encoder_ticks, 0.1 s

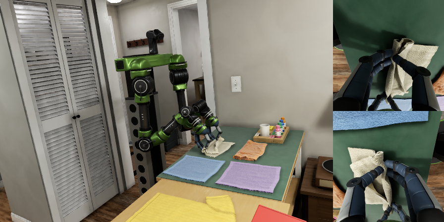R joints -20 -11 140 -16 -88 -161, 408 -125 856, 7 0 -100, -99 8 -7, 1, tips 0 -18 144, 12 0 146, -12 -1 144. L joints -38 -2 132 -25 -92 -153, 414 40 855, 7 -1 -100, 100 -2 7, 0, tips 0 17 143, 12 2 145, -12 1 145. Torso joints 516. Base. Camera 1072 -1461 1437, -54 81 -22, 84 53 -12
1821,1926,3642,1865,1049,220,1,0,-18,144,12,0,146,-12,-1,144,1617,2026,3546,1767,1002,306,0,0,17,143,12,2,145,-12,1,145,516,0,0,2048

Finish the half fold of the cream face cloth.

1822,1925,3640,1866,1051,220,10,0,-17,145,12,15,147,-12,15,146,1616,2025,3544,1766,1005,307,9,0,16,145,12,-15,147,-12,-15,147,516,0,0,2048
